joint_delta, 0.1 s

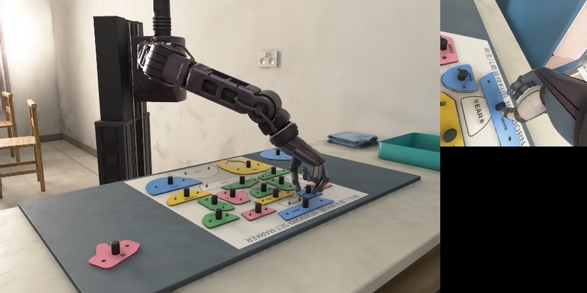R joints 86 70 -109 61 105 -33 -8, 535 -513 61, -1 0 -100, 100 -10 -1, 23, tips 12 22 105, 20 57 105, 5 57 106, -9 34 55, -18 33 50. Torso joints 634. Base. Camera 474 -1296 333, -16 96 -23, 99 17 0

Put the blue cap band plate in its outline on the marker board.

R487500500503499520502501t500500500i500500500m500500500r500500499l500500500 B500500500
